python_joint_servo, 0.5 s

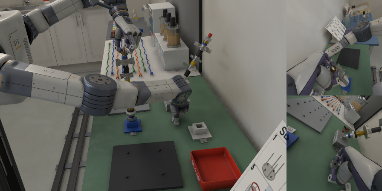R joints 71 8 -89 43 111 -51 -59, 653 22 2, 0 0 -100, 17 98 0, 14, tips 17 26 106, 18 67 108, 7 44 70, -9 40 62, -21 39 56. L joints 109 41 -97 110 108 -50 23, 472 15 307, -22 -19 -96, -64 77 0, 10, tips 18 -29 106, 17 -64 108, 7 -43 68, -10 -41 60, -22 -41 54. Torso joints 653. Camera 491 -976 612, 3 90 -43, 99 -8 -9
right.servo_j([1.240, 0.138, -1.561, 0.752, 1.934, -0.888, -1.025])
right.gripper.move(0.014)
right.move_thumb(0.017, 0.026, 0.106)
right.move_index(0.018, 0.067, 0.108)
right.move_middle(0.007, 0.044, 0.070)
right.move_ring(-0.009, 0.040, 0.062)
right.move_little(-0.021, 0.039, 0.056)
left.servo_j([1.908, 0.713, -1.691, 1.926, 1.882, -0.877, 0.408])
left.gripper.move(0.010)
left.move_thumb(0.018, -0.029, 0.106)
left.move_index(0.017, -0.064, 0.108)
left.move_middle(0.007, -0.043, 0.068)
left.move_ring(-0.010, -0.041, 0.060)
left.move_little(-0.022, -0.041, 0.054)
torso.move(0.653)

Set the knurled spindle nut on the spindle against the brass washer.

right.gripper.move(0.010)
right.move_thumb(0.018, 0.028, 0.105)
right.move_index(0.018, 0.063, 0.106)
right.move_middle(0.007, 0.045, 0.065)
right.move_ring(-0.010, 0.042, 0.058)
right.move_little(-0.021, 0.040, 0.054)
left.servo_j([1.894, 0.715, -1.700, 1.934, 1.862, -0.861, 0.412])
left.gripper.move(0.013)
left.move_thumb(0.017, -0.026, 0.107)
left.move_index(0.016, -0.068, 0.108)
